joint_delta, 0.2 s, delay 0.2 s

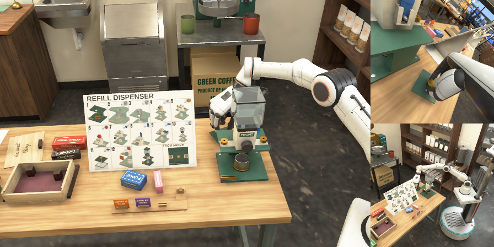R joints 31 60 53 14 86 -128, 728 -244 35, -1 0 -100, 52 85 0, 8, tips 22 45 176, 22 86 178, 9 62 103, -14 57 91, -30 56 82. Torso joints 531. Base. Camera 230 776 940, 45 -66 -61, -84 -55 -3

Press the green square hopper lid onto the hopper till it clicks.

R500500500500500500492t502520493i503479493m500500493r500500494l500502495 B500500500
